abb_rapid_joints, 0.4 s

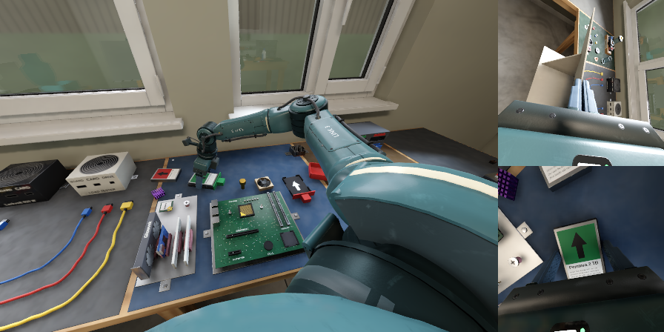R joints 94 43 -112 79 -81 57 -5, 581 -250 17, 20 17 -96, 62 -79 0, 80. L joints 71 132 -27 111 -69 80 56, 245 545 437, 71 27 -65, 66 -56 50, 2. Torso joints 323. Base. Head -42 38. Camera 94 -57 463, 59 -52 -62, -67 -75 0
T_ROB_R: MoveAbsJ [94.1,43.1,-111.7,78.5,-81.4,57.0,-4.8], vmax, fine, tool0;
T_ROB_R: g_MoveTo 80.3;
T_ROB_L: MoveAbsJ [71.3,131.6,-27.0,110.6,-69.4,80.2,56.0], vmax, fine, tool0;
T_ROB_L: g_MoveTo 2.3;
Set_torso [322.9];
Set_base [0.0,0.0,0.0];
Set_head [-41.8,38.1];

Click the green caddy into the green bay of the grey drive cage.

T_ROB_R: MoveAbsJ [95.7,44.5,-111.3,80.5,-81.5,58.0,-4.4], vmax, fine, tool0;
T_ROB_L: MoveAbsJ [71.5,131.6,-26.9,110.5,-69.2,80.2,56.1], vmax, fine, tool0;
T_ROB_L: g_MoveTo 0.3;
Set_base [0.1,0.0,0.0];
